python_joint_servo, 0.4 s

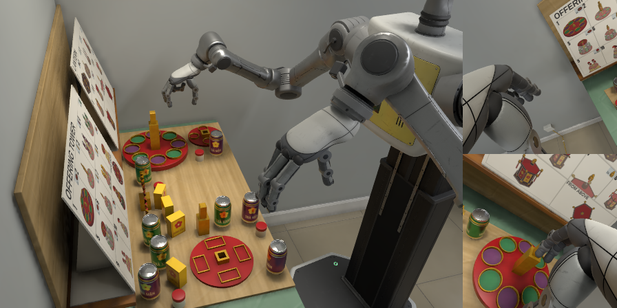R joints -3 43 21 120 35 -87 21, 482 -584 237, 0 0 -100, 95 -32 1, 70, tips 12 8 134, 26 94 136, 7 94 135, -11 44 71. L joints 61 62 -27 133 68 -108 68, 572 238 515, 0 0 -100, -100 0 0, 104, tips 9 10 133, 25 -112 135, 7 -113 135, -11 -113 131. Torso joints 818. Base. Camera 907 649 948, -37 -72 -59, -90 43 4
right.servo_j([-0.059, 0.752, 0.360, 2.086, 0.619, -1.516, 0.369])
right.gripper.move(0.070)
right.move_thumb(0.012, 0.008, 0.134)
right.move_index(0.026, 0.094, 0.136)
right.move_middle(0.007, 0.094, 0.135)
right.move_ring(-0.011, 0.044, 0.071)
left.servo_j([1.069, 1.083, -0.469, 2.317, 1.186, -1.877, 1.195])
left.gripper.move(0.104)
left.move_thumb(0.009, 0.010, 0.133)
left.move_index(0.025, -0.112, 0.135)
left.move_middle(0.007, -0.113, 0.135)
left.move_ring(-0.011, -0.113, 0.131)
torso.move(0.818)
base.move(0.000, 0.000, 0.000)

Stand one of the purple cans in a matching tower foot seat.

right.servo_j([-0.266, 0.597, 0.346, 2.247, 0.475, -1.460, 0.415])
right.move_thumb(0.012, 0.007, 0.134)
left.servo_j([1.069, 1.082, -0.470, 2.316, 1.184, -1.876, 1.194])
